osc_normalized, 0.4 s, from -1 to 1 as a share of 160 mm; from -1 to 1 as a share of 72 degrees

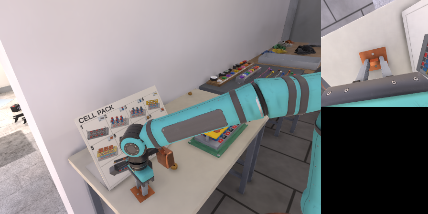R 528 417 16, 0 1 -100, 100 -2 0, 30. Base. Camera 93 638 605, 71 -53 -46, -62 -78 -5

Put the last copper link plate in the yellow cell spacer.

[0.000, -0.011, 0.120, 0.000, 0.000, 0.000, 0.99, 0.000, 0.000, 0.000]
